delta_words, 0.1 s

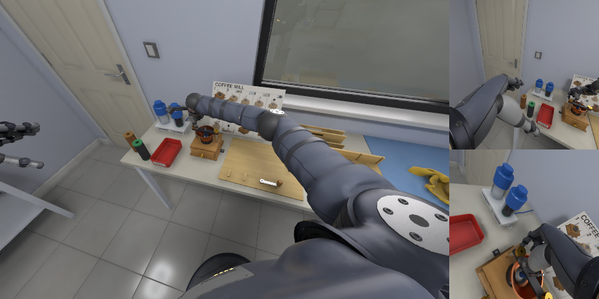R -156 512 614, 0 100 0, -26 0 96, 9, tips 10 31 124, 20 64 126, 7 45 70, -10 42 61, -21 41 56. L -470 271 251, 53 65 54, 50 28 -82, 96, tips 15 12 123, 21 -106 124, 4 -106 125, -13 -107 122, -28 -104 102. Base. Head -24 49. Camera 672, 0 75 66, 100 0 0

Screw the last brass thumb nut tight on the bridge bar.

R near 1 close 9t509509497i497490497m500500500r500500500l500500500 L right 0 B500500500
